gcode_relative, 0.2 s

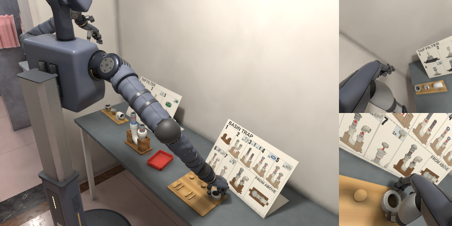R 232 -660 30, 0 0 -100, 77 -64 0, 46, tips 16 15 124, 24 76 125, 7 76 125, -9 40 61, -21 40 55. L 484 272 546, 0 0 -100, -100 0 0, 96, tips 15 12 123, 21 -106 124, 4 -106 125, -13 -107 122, -28 -104 102. Base. Camera -703 -885 1001, 77 41 -50, 48 -87 3

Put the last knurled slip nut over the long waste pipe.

T1 G91 G1 X0.0 Y0.0 Z0.0 A0.0 B0.0 C0.0 S31.6
T1 M100 (thumb) 0.2 1.0 -0.1
T1 M100 (ring) 0.1 -0.1 -2.1
T1 M100 (little) -0.5 -0.5 -1.3
